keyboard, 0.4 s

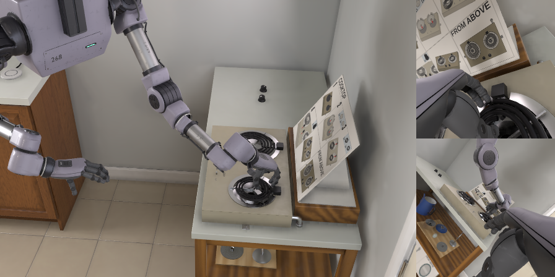R -371 1057 1131, 43 90 5, 86 -42 28, 96, tips 15 -12 123, 26 105 124, 5 106 125, -16 106 122, -40 102 103. L 210 1142 1222, 1 100 3, -93 2 -38, 41, tips 15 -19 124, 23 -75 125, 5 -75 125, -11 -40 64, -27 -39 57. Base. Camera 1219, 1 61 79, 100 -1 0

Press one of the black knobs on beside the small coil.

L> d2 r15 w2 e3 x3 thumb 0 -1 0 ring 0 0 1 little 0 0 1
